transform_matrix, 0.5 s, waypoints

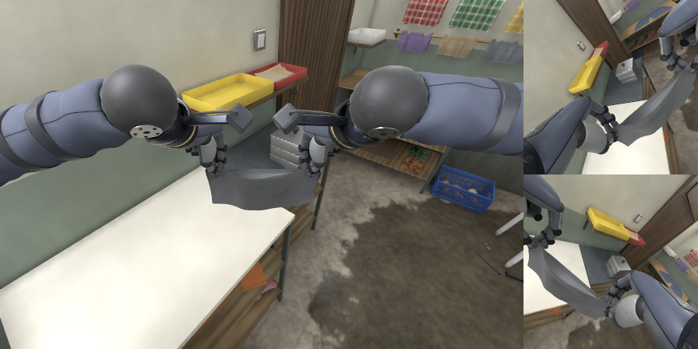R 490 -96 437, 8 4 -100, 99 13 9, 1, tips 15 42 122, 23 58 125, 6 57 124, -10 43 56, -22 42 51. L 492 91 438, 9 -3 -100, -99 14 -9, 0, tips 17 -42 122, 23 -57 125, 6 -56 124, -10 -43 56, -22 -42 51. Base. Head 0 40. Camera 136 0 722, 77 0 -64, 0 -100 0
right matrix: -0.137 0.987 0.085 0.490 0.990 0.134 0.038 -0.096 0.027 0.089 -0.996 0.437; gripper: 0.001; thumb: 0.015 0.042 0.122; index: 0.023 0.058 0.125; middle: 0.006 0.057 0.124; ring: -0.010 0.043 0.056; little: -0.022 0.042 0.051
left matrix: -0.143 -0.986 0.085 0.492 -0.990 0.141 -0.030 0.091 0.018 -0.089 -0.996 0.438; gripper: 0.000; thumb: 0.017 -0.042 0.122; index: 0.023 -0.057 0.125; middle: 0.006 -0.056 0.124; ring: -0.010 -0.043 0.056; little: -0.022 -0.042 0.051
base: 0.000 0.000 0.000
head: -0.001 0.697

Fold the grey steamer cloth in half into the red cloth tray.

right matrix: -0.137 0.987 0.085 0.490 0.990 0.134 0.038 -0.096 0.026 0.090 -0.996 0.438; gripper: 0.000; thumb: 0.016 0.050 0.119; index: 0.023 0.054 0.123; middle: 0.006 0.052 0.122; ring: -0.010 0.043 0.055
left matrix: -0.143 -0.986 0.087 0.491 -0.990 0.141 -0.030 0.092 0.018 -0.090 -0.996 0.438; thumb: 0.017 -0.049 0.119; index: 0.022 -0.051 0.123; middle: 0.006 -0.053 0.123; ring: -0.010 -0.042 0.056; little: -0.021 -0.041 0.051
base: 0.000 0.000 -0.304
head: 0.001 0.697
